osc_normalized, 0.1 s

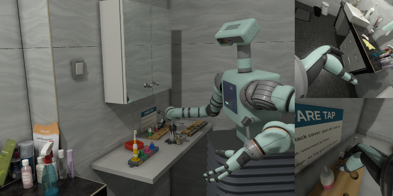R 373 -706 800, 56 -20 -80, -34 -94 0, 9, tips 13 24 105, 13 55 105, 5 36 62. L 294 456 1034, 64 -68 -37, -52 -73 45, 81, tips 13 10 103, 18 -89 104, 3 -89 105. Base. Camera 510 1225 1401, -3 -98 -19, -100 3 -3

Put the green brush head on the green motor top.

[0.000, 0.000, 0.000, 0.000, 0.000, 0.000, 0.97, 0.000, 0.006, 0.000, 0.000, 0.000, 0.000, 0.000, 0.000, 0.000, 0.000, 0.000, 0.000, 0.000, 0.000, 0.000, -1.00, 0.000, 0.000, 0.000, 0.000, 0.000, 0.000, 0.000, 0.000, 0.000, 0.000, 0.000, 0.000]
